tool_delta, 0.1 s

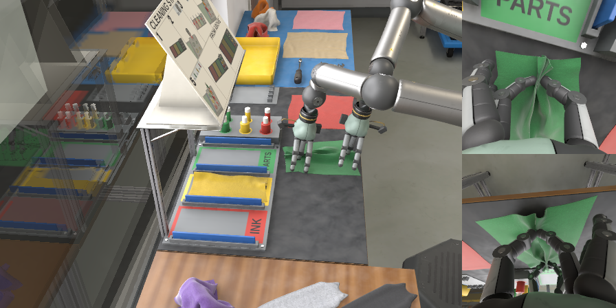R 326 1060 1472, -24 97 3, -16 0 -99, 0, tips 0 -13 146, 23 89 139, 0 3 148, -23 90 139. L 157 1079 1487, -23 97 -1, -1 1 100, 4, tips 0 11 143, 23 -78 145, 0 -11 144, -23 -82 143. Base. Camera 1097, -4 58 81, 100 7 0

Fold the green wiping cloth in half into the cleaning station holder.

R499500497499500500500t500506498i500499500m500491496r500504497 L500500500498501501496t500495498i500500500m500506498r500504502 B500500500
